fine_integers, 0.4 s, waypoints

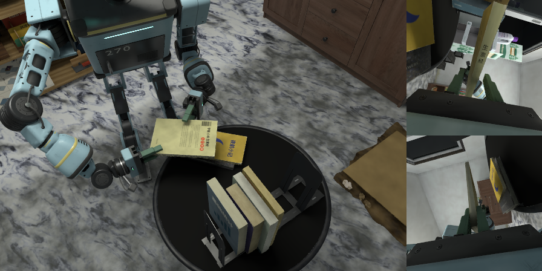R 502 -23 139, -13 99 0, 1 1 -100, 13. L 423 103 140, 77 -64 1, -1 0 100, 43. Base. Camera 1188 -82 1100, -57 19 -80, 35 94 -3
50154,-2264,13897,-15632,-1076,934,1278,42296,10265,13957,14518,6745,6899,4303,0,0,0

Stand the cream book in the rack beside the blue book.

50135,-2269,13975,-15515,-1063,941,34,42345,10232,13953,14540,6706,6943,0,3,-2,0
